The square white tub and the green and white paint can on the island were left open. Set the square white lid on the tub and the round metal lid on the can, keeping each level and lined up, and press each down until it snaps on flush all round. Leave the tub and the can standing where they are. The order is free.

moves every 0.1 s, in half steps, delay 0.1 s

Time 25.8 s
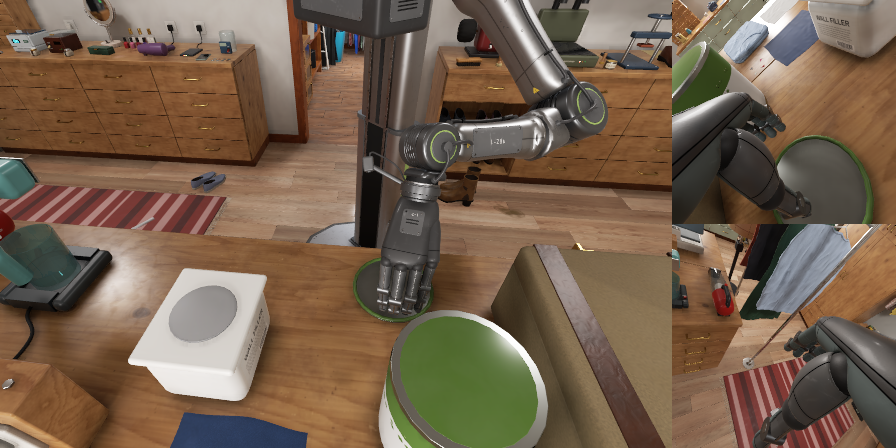C540 R344510524500600500421500438114t518487647i525624648m505625649r485625645l467623622e372508608 L529621353503600509529490595100t518503648i525385649m505385649r485385644l467384626e614567410

L499556494
R503498502 L501548498
L502536501
L503524502499500502500
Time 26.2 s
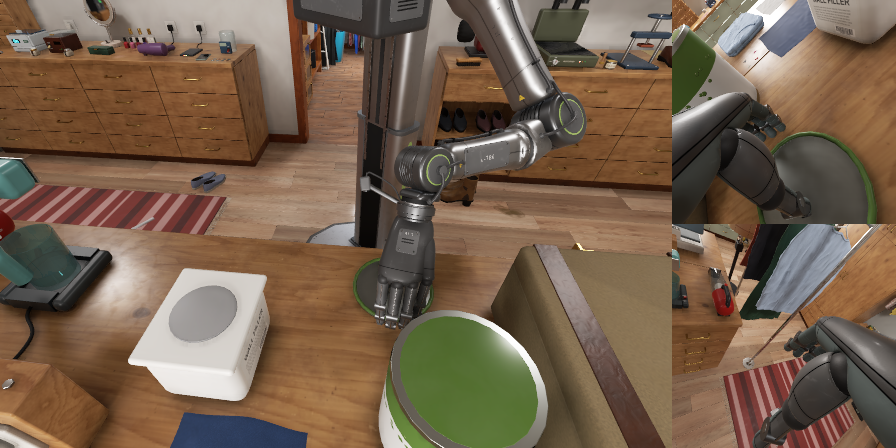C540 R344510524500600500421500438114t518487647i525624648m505625649r485625645l467623622e372508608 L528630352503599510528490595100t518503648i525385649m505385649r485385644l467384626e610573415

L503514507
L507506512
L507500522
L512500532
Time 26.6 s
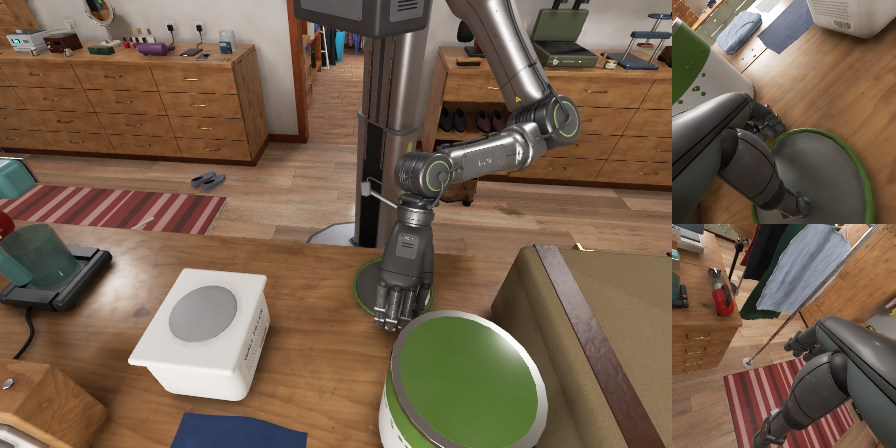C540 R344510524500600500421500438114t518487647i525624648m505625649r485625645l467623622e372508608 L529631353502600509528491595100t518503648i525385649m505384649r485385644l467384626e610574417

L515500546
L518500553m500502500
L519500558
L518500560
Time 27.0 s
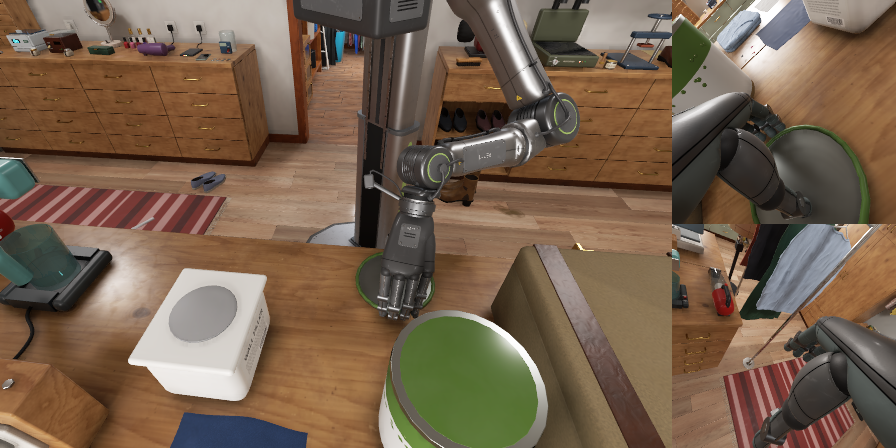C540 R344510524500600500421500438114t518487647i525624648m505625649r485625645l467623622e372508608 L531631360502600509528491595100t518503648i525385649m505385649r485385644l467384626e613574422

L519500558
L516500552
L513500542
L510498531
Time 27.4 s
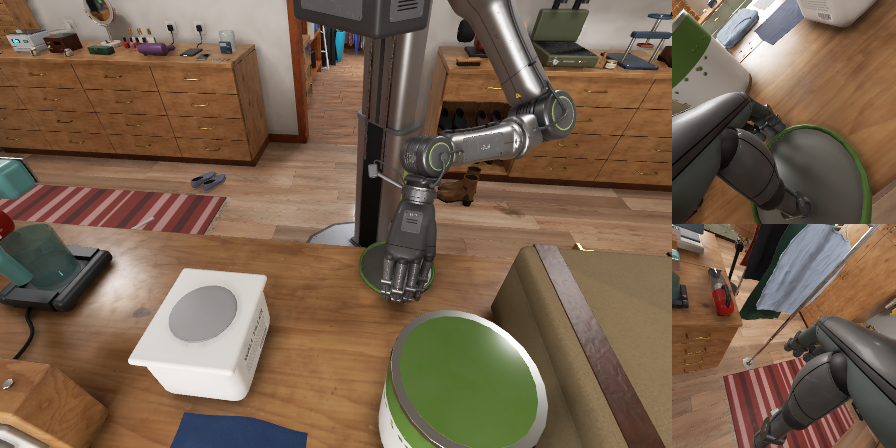C540 R344510524500600500421500438114t518487647i525624648m505625649r485625645l467623622e372508607 L533631369502600509528491596100t518503648i525385649m505386649r485385644l467384626e616576430

L506488516
L504476505
L501456496m500499500
L500446493m500499500
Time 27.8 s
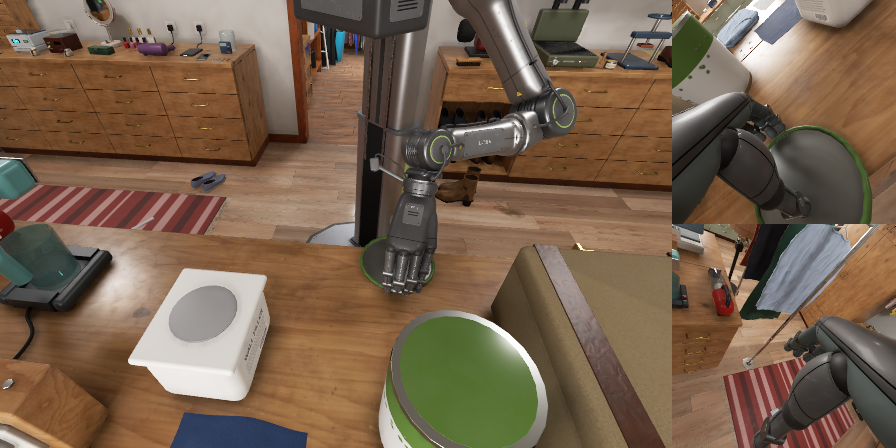C540 R344510524500600500421500438114t518487647i525624648m505625649r485625645l467623622e372508607 L534629372502600509528491596099t518503648i525385649m505386649r485385644l467384626e618574431

L500454493
hold
hold
hold
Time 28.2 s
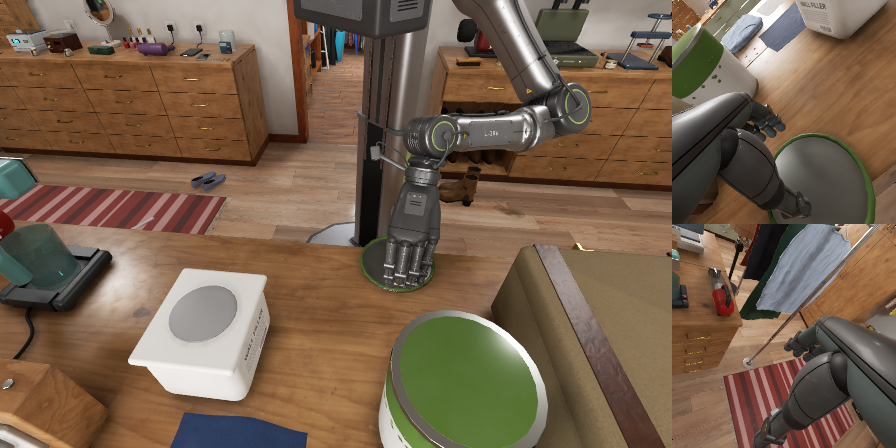C540 R344510524500600500421500438114t518487647i525624648m505625649r485625645l467623622e372508607 L534623371502600509528491595100t518503648i525385649m505385649r485385644l467384626e620571426

hold
L506498509492498502500i500502500m500502500r500503500l500502501
L514498519483498503500t500496500i500506500m500506500r500506500l500505502
L521498533471496507500t500493500i500509500m500509500r500509500l501507503
L527498547463496509500t500490499i500510500m500510500r500510500l501508503
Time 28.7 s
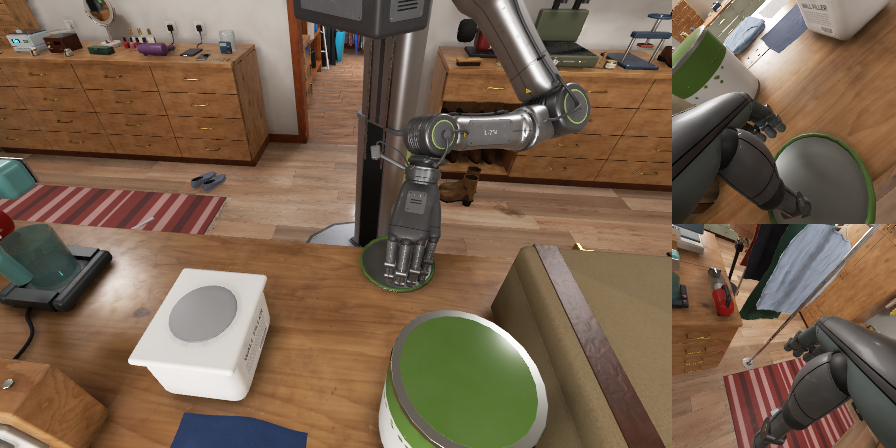C540 R344510524500600500421500438114t518487647i525624648m505625649r485625645l467623622e372508607 L534623371502600506528494596096t518502648i525388649m505388649r485388644l467387627e620572429

L531498554454496510500t500491499i500510500m500510500r500510500l500509502
L534498557452494511500t500491500i500510500m500511500r500510500l500510501
L536498558450494510500t500490500i500510500m500511500r500510500l500510500
L534498557450494510500t500489500i500510500m500511500r500511500l500509499
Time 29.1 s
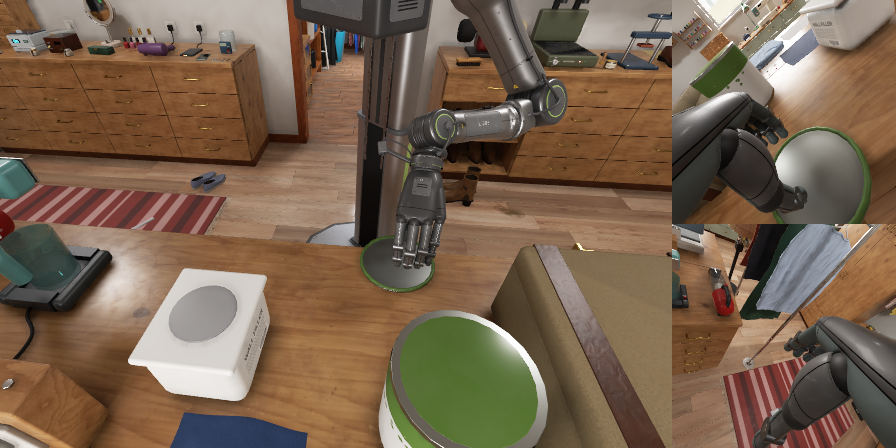C540 R345510524500600500421500438114t518487647i525624648m505625649r485625645l467623622e372508608 L539623378497599484525517595070t518490648i525401649m505401649r485401644l467399631e623576455

L534500554453494509500t500490500i500510500m500510500r500511500l500510499
L532502550454496510500t500490500i500511500m500510500r500511500l500510500
L528502545460496509500t500490500i500511500m500510500r500510500l500510500
L524504540466498508500t500490500i500511500m500511500r500510500l500510500
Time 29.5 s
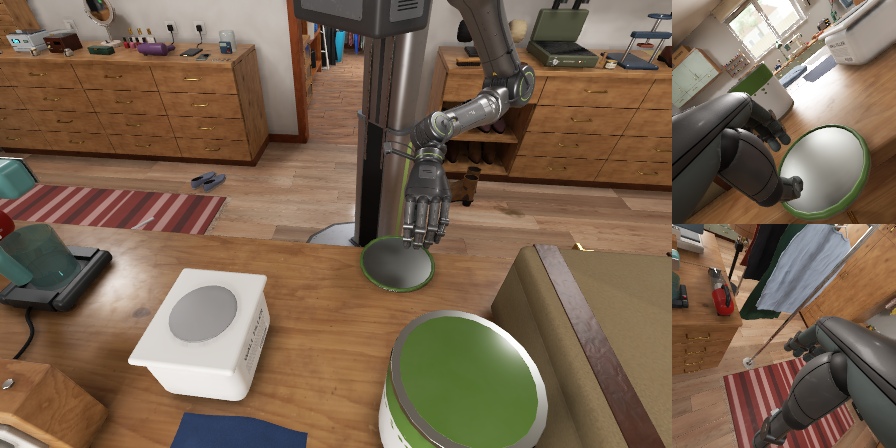C540 R344510524500600500421500438114t518487647i525624648m505625649r485625645l467623622e372508607 L544622385493590458520543588043t518477648i525415649m505415649r485415644l467413630e619576486

L520504535469498506500t500490500i500505500m500505500r500505500l500505500
L519504532472498506500t500498500i500501500m500501500r500504500l500504500
L519504529474498507500t501494498i500505499m500503499
L520504528477496506500t500499500i500502500m500501500r500501500l500501500
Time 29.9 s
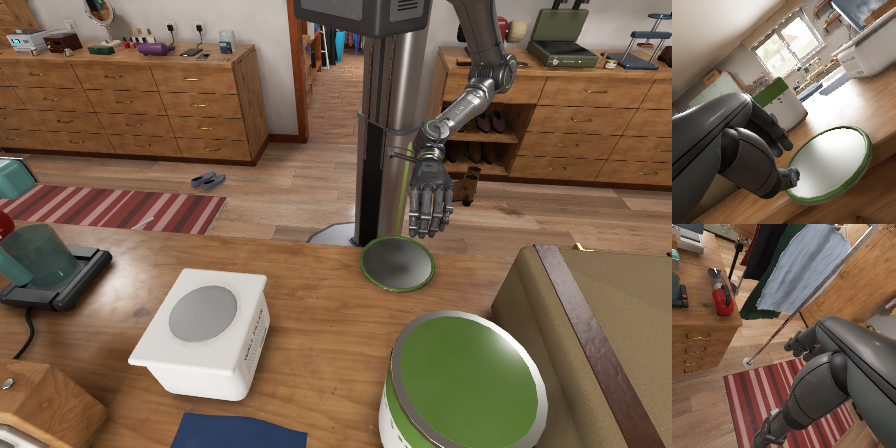C540 R344510524500600500421500438114t518487647i525624648m505625649r485625645l467623622e372508607 L547621390490580441517560579024t518466648i525424649m505424649r485424645l467422630e614573503

L518504527477498506500t500497500m500502500
L518504527475498505500t500494499i500503499m500501500
L517506528474498507500t500501500i501500500m500501500
L517506528472498506500t500501500i500501500
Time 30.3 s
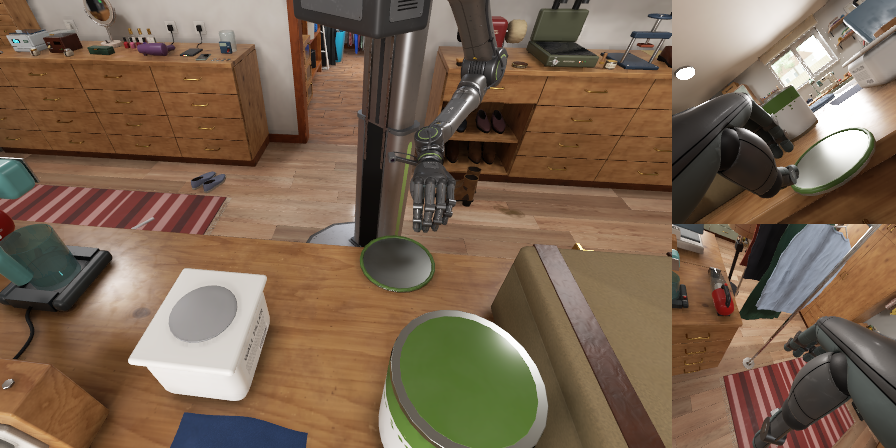C540 R344510524500600500421500438114t518487647i525624648m505625649r485625645l467623622e372508607 L550622395489571431514570570017t518462647i525427649m505426649r485425645l467423630e610571511

L514506529471500507500t500493498i500503499m500502499
L512512532467502507500t500501500i500499500m499500500
L508520534461504508500t500496500i500502500m500501500
L502530537454506508500t501493498i500504499m500502499
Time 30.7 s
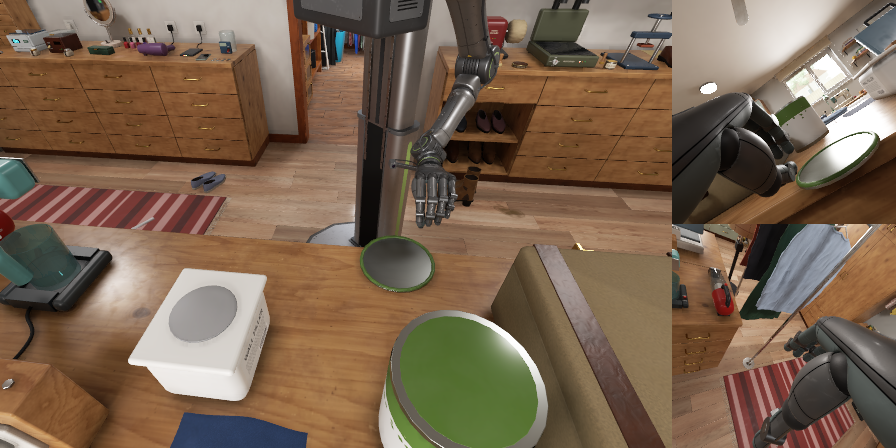C540 R344510524500600500421500438114t518487647i525624648m505625649r485625645l467623622e372508607 L552623400487556418510583555014t518460647i525428648m504427649r485425645l467423630e606572515

L493536536452510507500t501490497
L484544535451512505500t499506502i500496501m500498501
L477550530452514504500
L475554527455516503500
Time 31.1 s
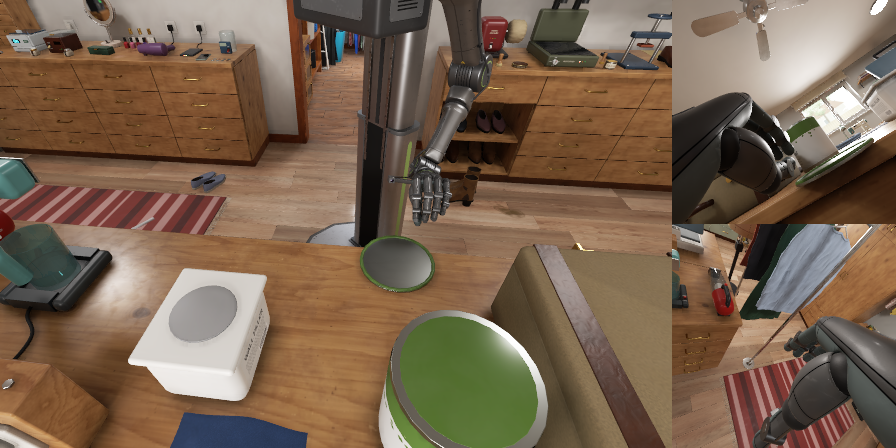C540 R344510524500600500421500438114t518487647i525624648m505625649r485625645l467623622e372509607 L551626405482535408510593534006t519454645i525431648m505429648r485425645l467423630e602576511

L476554522455516503500
L478548512456512504500
L481536497458508505500
L484524484464504507500
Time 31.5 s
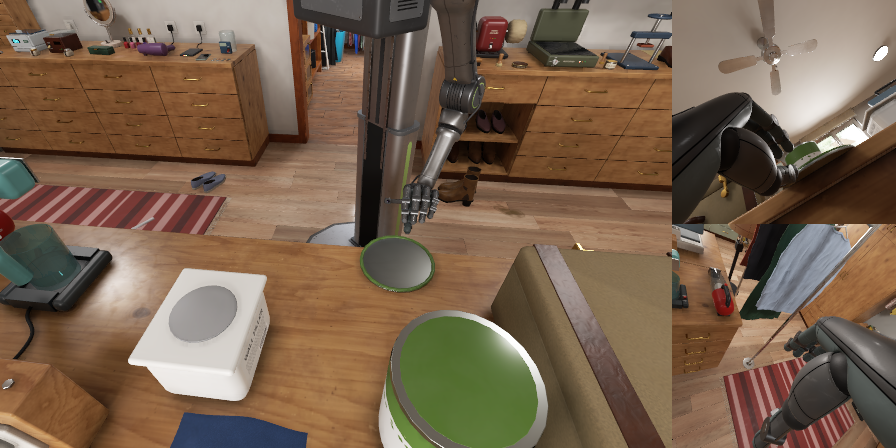C540 R344510524500600500421500438114t518487647i525624648m505625649r485625645l467623622e372508607 L546634409474510404509599508018t517462648i525427649m505426649r485425645l467423630e594587497

L491512477472502506500
L494506469481500504500
L494502462
L492500454
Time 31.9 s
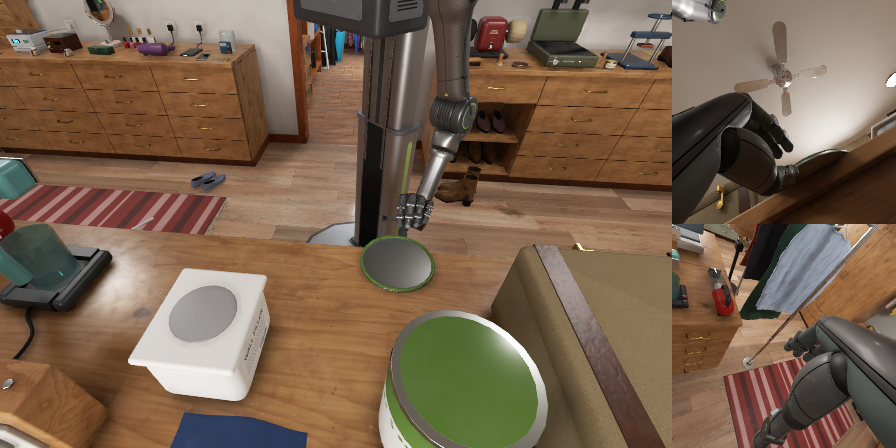C540 R344510524500600500421500438114t518487647i525624648m505625649r485625645l467623622e372508607 L544636407471492405506599490018t517462648i525427649m505426649r485425645l467423630e586594482

L490500450
L488500453
L491500460
L494500472
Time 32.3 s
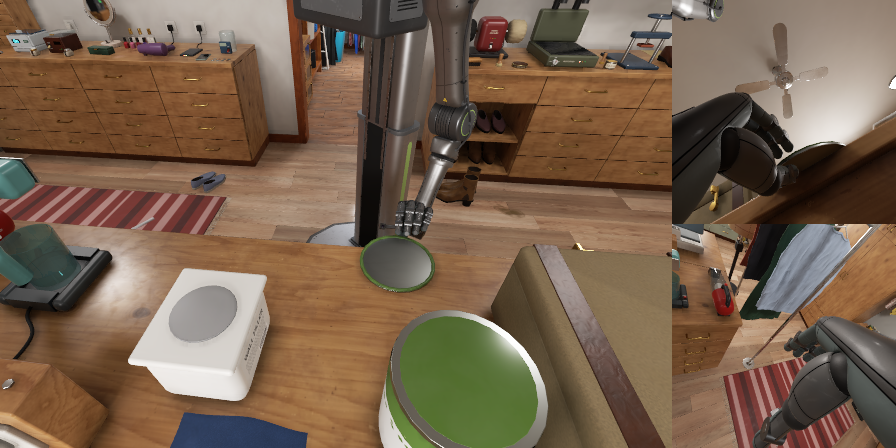C540 R344510524500600500421500438114t518487647i525624648m505625649r485625645l467623622e372508607 L541636398472490405506599488018t517462648i525427649m505426649r485425645l467423630e584596474

hold
hold
hold
hold
hold
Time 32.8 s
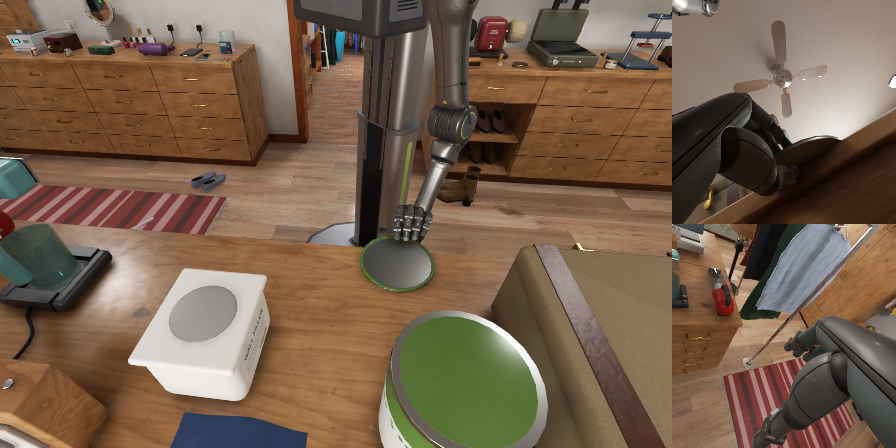C540 R344510524500600500421500438114t518487647i525624648m505625649r485625645l467623622e372508607 L541636396472490405506599488018t517462648i525427649m505426649r485425645l467423630e584596473

hold
L503502499
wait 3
Lt501497500i500502500m500502500r500501500l500502500
Lt501494500i500505500m500505500r500505500l500505500
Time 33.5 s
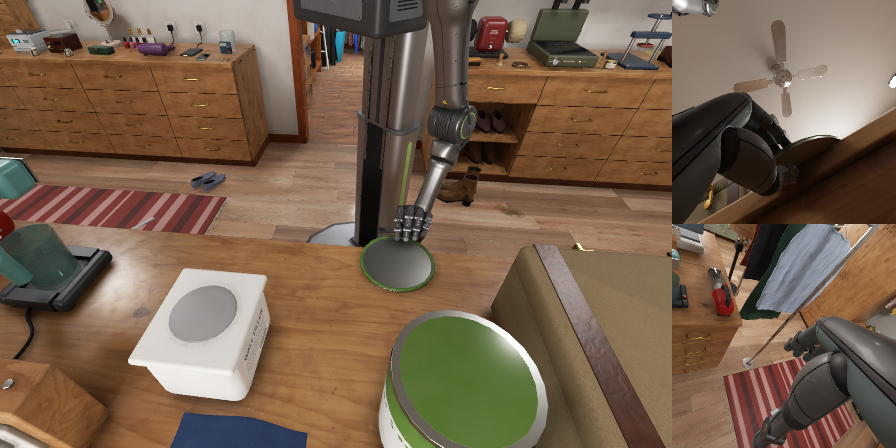C540 R344510524500600500421500438114t518487647i525624648m505625649r485625645l467623622e372508607 L541637396472490405506599488017t517462648i525427649m505427649r485426645l467423630e583596473

Lt500494500i500505500m500505500l500505500
Lt500495500i500506500m500505500r500505500l500505500
Lt500495500i500506500m500505500r500505500l500505500
Lt500495500i500506500m500506500r500505500l500505500
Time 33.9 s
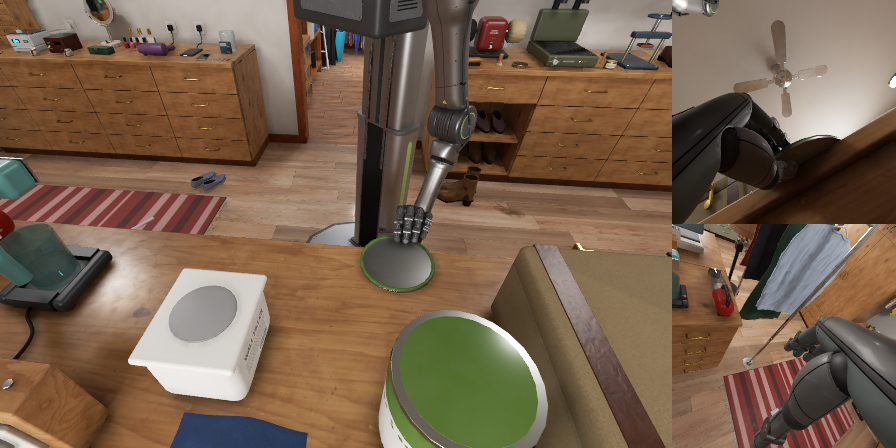C540 R344510524500600500421500438114t518487647i525624648m505625649r485625645l467623622e372508607 L541637396472490405506599488004t518456648i525433650m505433649r485431645l467429630e583596473

Lt500500499i500501500m500506500r500505500l500505500
Lt501489496i499507497m500502498r500507500l501506500
L503498499t502477491i499513495m501504497
L501492498497500501500t504469486i499517492m501506495r500504498
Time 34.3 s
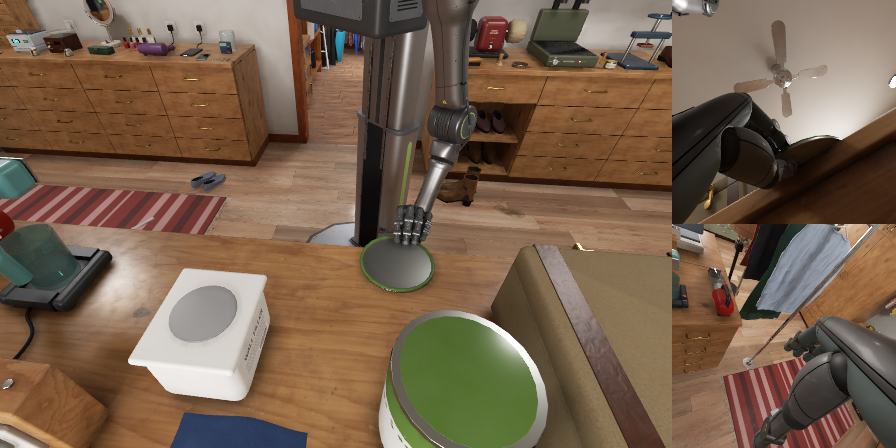C540 R344510524500600500421500438114t518487647i525624648m505625649r485625645l467623622e372508607 L541636396472490405506599488000t518454648i525435650m505436649r485438645l467437630e583596473

L502480497496500499500r501505497l500501500
L501464496493500500500i498518493m500507497l500501500
L500446493491498499500t502472487i497519492r501504498
L499426487489496498500t502472488
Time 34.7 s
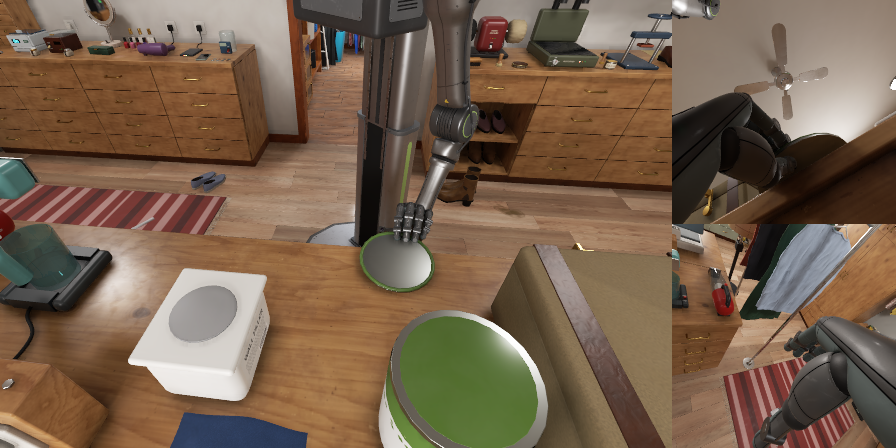C540 R344510524500600500421500438114t518487647i525624648m505625649r485625645l467623622e372508607 L541633395472488405506599486000t519452647i525434650m505437649r485439644l467439630e585596474

L496408481489492498500i499521491r500502499
L494392477489488498500
L492380473491484499500
L490372469491482499500
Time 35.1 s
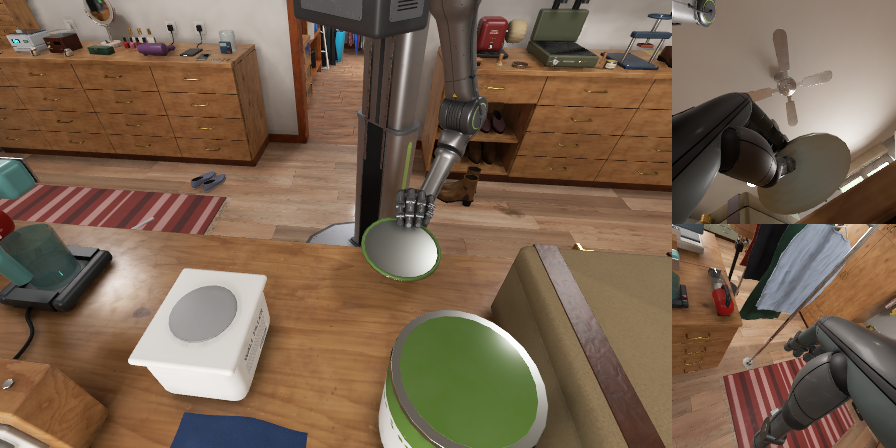C540 R344510524500600500421500438114t518487647i525624648m505625649r485625645l467623622e372508607 L539618392476483404509598481000t518451647i523434650m505437649r485440644l467439630e592593479

L491368467491482499500
L491368463492482497500
L491372456492482497500
L491382438492480497500
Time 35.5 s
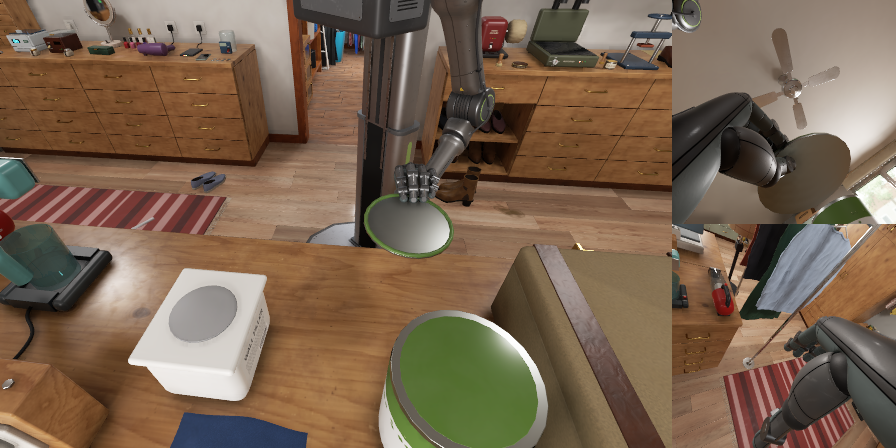C540 R344510524500600500421500438114t518487647i525624648m505625649r485625645l467623622e372508607 L538594385487480403513597478000t518451647i523434650m505437649r485440644l467439630e599589484

L490396421491480499500
L492418401493482500500
L494442383496484499500
L497468371497486501500t502473488
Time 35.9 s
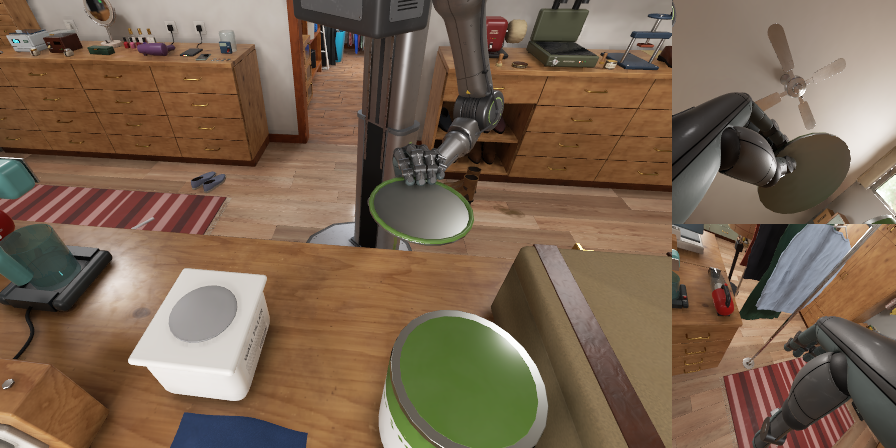C540 R344510524500600500421500438114t518487647i525624648m505625649r485625645l467623622e372508607 L537580374496477403516596476000t518451647i523434650m505437649r485440644l467439630e601589477

L499486365498486499500
L500498363498488499500
L501504361500488500500
L501504366500488500500
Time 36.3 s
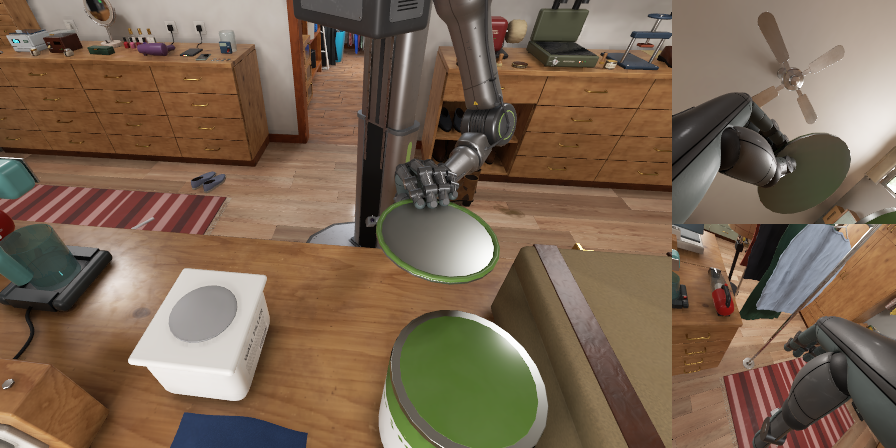C540 R344510524500600500421500438114t518487647i525624648m505625649r485625645l467623622e372508607 L536578352502475403518595476000t518451647i523434650m505437649r485440644l467439630e601590455

L502504371502488501500
L502504386502488501500
L501504402
L501502423500492500500t501473488i500522490
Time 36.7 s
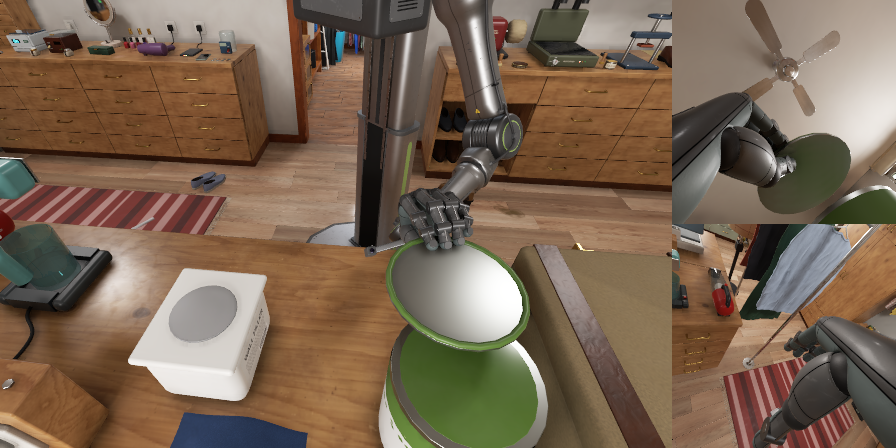C540 R344510524500600500421500438114t518487647i525624648m505625649r485625645l467623622e372508608 L536579332508475403519595477000t518451647i523434650m505437649r485440644l467439630e596589436

L502502443500494500500
L502500465
hold
hold
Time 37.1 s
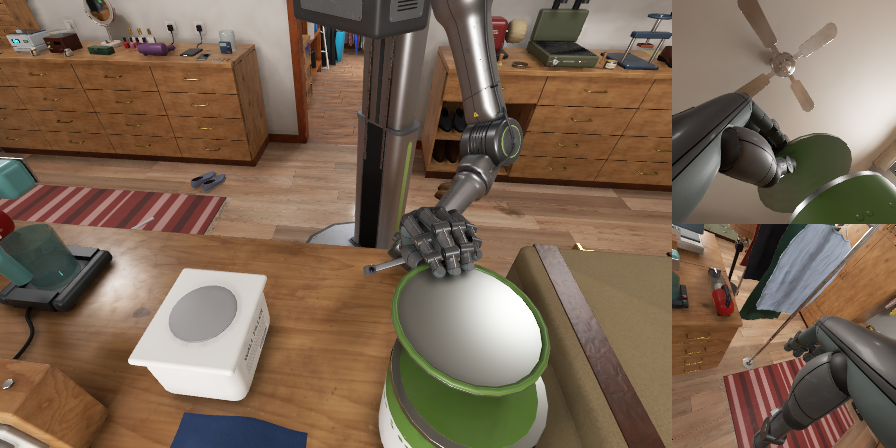C540 R344510524500600500421500438114t518487647i525624648m505625649r485625645l467623622e372508608 L536579323511475404520595478000t518451647i524434650m505437649r485439644l467439630e592588427

hold
hold
hold
L502516501511500502500
L502532501519500503500
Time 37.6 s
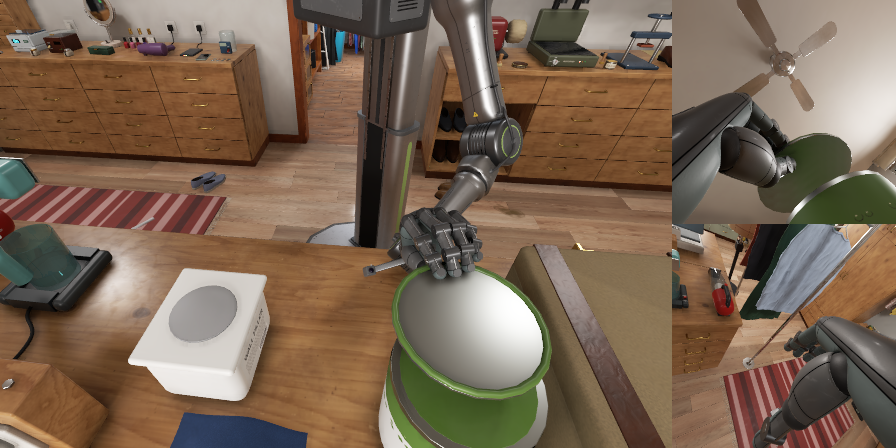C540 R344510524500600500421500438114t518487647i525624648m505625649r485625645l467623622e372508608 L536579322511476404520596478000t518451647i524434650m505437649r485439644l467439630e592588427

L502544504527500503500
L502542504527500503500t500474489
L502536504525500502500
L502528501518500502500
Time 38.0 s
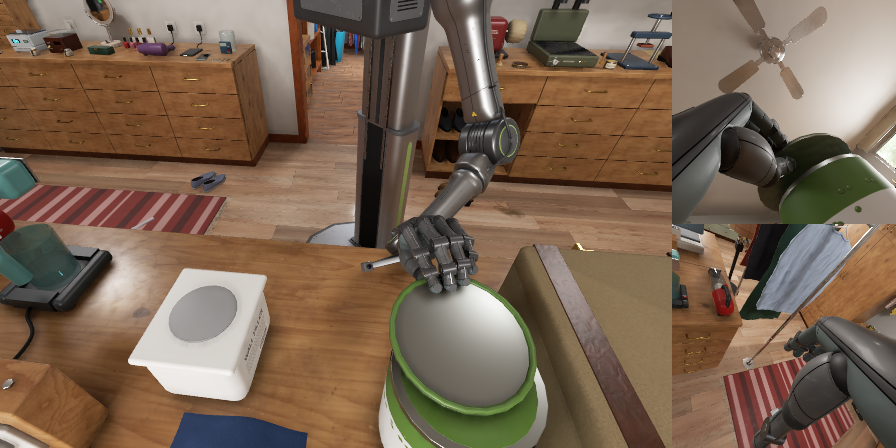C540 R344510524500600500421500438114t518487647i525624648m505625649r485625645l467623622e372508608 L536587323512491401518598493000t518452648i524435650m505437649r485439644l467439630e592590431

L502516501512500501500
hold
L502502501
hold
